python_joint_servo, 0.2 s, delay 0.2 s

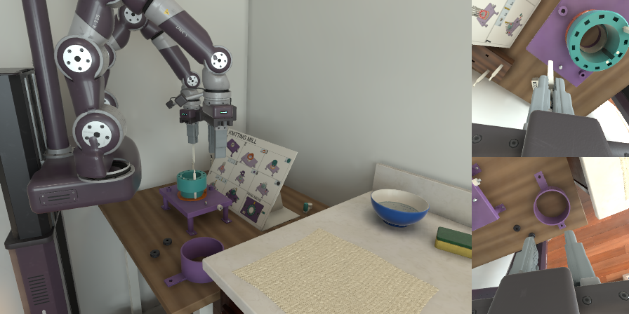R joints 10 -7 18 120 0 49 -10, 329 -234 353, -1 0 -100, 1 -100 0, 36. L joints -3 5 25 116 -1 34 -44, 367 172 271, 1 1 -100, -74 -67 -1, 7. Torso joints 778. Base. Camera 84 -978 599, 35 88 -32, 93 -37 1
right.servo_j([0.167, -0.117, 0.312, 2.092, 0.003, 0.860, -0.175])
right.gripper.move(0.036)
left.servo_j([-0.059, 0.093, 0.431, 2.022, -0.013, 0.590, -0.761])
left.gripper.move(0.007)
torso.move(0.778)
base.move(0.000, 0.000, 0.000)

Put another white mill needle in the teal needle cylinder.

right.servo_j([0.168, -0.117, 0.312, 2.092, 0.005, 0.859, -0.177])
left.servo_j([-0.330, 0.033, 0.441, 2.083, 0.006, 0.581, -1.299])
left.gripper.move(0.000)
